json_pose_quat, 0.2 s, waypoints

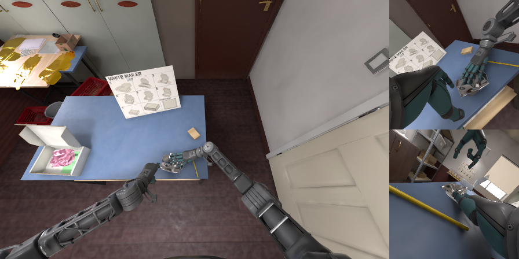R 420 67 733, -4 35 -94, -13 93 35, 30, tips 56 104 75, 26 143 97, 4 154 101, -18 144 97. L 315 203 897, 1 1 -100, -99 17 -1, 39, tips 15 -10 124, 15 -84 125, 6 -43 75, -10 -40 66. Base. Head 0 64. Camera 222 0 1621, 44 0 -90, 0 -100 0
{"right": {"position": [0.420, 0.067, 0.733], "rotation": [0.009, 0.066, -0.982, -0.178], "gripper": 0.030, "thumb": [0.056, 0.104, 0.075], "index": [0.026, 0.143, 0.097], "middle": [0.004, 0.154, 0.101], "ring": [-0.018, 0.144, 0.097]}, "left": {"position": [0.315, 0.203, 0.897], "rotation": [0.005, -0.645, 0.764, 0.001], "gripper": 0.039, "thumb": [0.015, -0.010, 0.124], "index": [0.015, -0.084, 0.125], "middle": [0.006, -0.043, 0.075], "ring": [-0.010, -0.040, 0.066]}, "base": [0.000, 0.000, 0.000], "head": [-0.001, 1.115]}

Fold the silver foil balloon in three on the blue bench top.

{"right": {"position": [0.418, 0.063, 0.725], "rotation": [0.013, 0.062, -0.986, -0.156], "gripper": 0.015, "index": [0.028, 0.138, 0.102], "middle": [-0.001, 0.142, 0.113], "ring": [-0.018, 0.143, 0.099]}, "left": {"position": [0.314, 0.202, 0.896], "rotation": [0.009, -0.645, 0.764, -0.004], "gripper": 0.040, "thumb": [0.015, -0.009, 0.124], "index": [0.015, -0.085, 0.125]}, "base": [0.000, 0.001, 0.000], "head": [-0.005, 1.116]}
